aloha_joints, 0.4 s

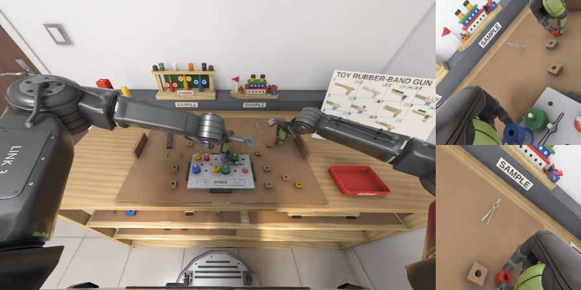R joints 83 54 -90 98 53 -62 59, 571 -273 30, 0 -1 -100, 100 -9 0, 4, tips 15 34 124, 16 61 125, 7 44 66, -10 40 59, -21 40 53. L joints 104 18 -108 108 -121 62 -99, 474 -30 68, 1 1 -100, -94 35 -1, 13, tips 15 -27 124, 15 -64 125, 6 -45 63, -10 -43 56, -22 -41 51. Torso joints 362. Base. Head 0 46. Camera 104 -1 492, 69 0 -72, 0 -100 0
[1.812, 0.315, -1.893, 1.888, -2.110, 1.090, -1.720, 0.13, 0.015, -0.027, 0.124, 0.015, -0.064, 0.125, 0.006, -0.045, 0.063, -0.010, -0.043, 0.056, -0.022, -0.041, 0.051, 1.446, 0.947, -1.575, 1.715, 0.930, -1.090, 1.027, 0.04, 0.015, 0.034, 0.124, 0.016, 0.061, 0.125, 0.007, 0.044, 0.066, -0.010, 0.040, 0.059, -0.021, 0.040, 0.053, 0.362, 0.000, 0.000, 0.000, 0.002, 0.802]

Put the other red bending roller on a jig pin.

[1.764, 0.304, -1.920, 1.878, -2.176, 1.076, -1.687, 0.00, 0.017, -0.055, 0.114, 0.020, -0.037, 0.114, 0.006, -0.045, 0.063, -0.011, -0.042, 0.056, -0.021, -0.042, 0.052, 1.446, 0.947, -1.575, 1.715, 0.930, -1.090, 1.027, 0.00, 0.019, 0.064, 0.110, 0.021, 0.031, 0.110, 0.007, 0.045, 0.063, -0.011, 0.042, 0.056, -0.021, 0.041, 0.051, 0.362, 0.000, 0.000, 0.000, 0.002, 0.802]
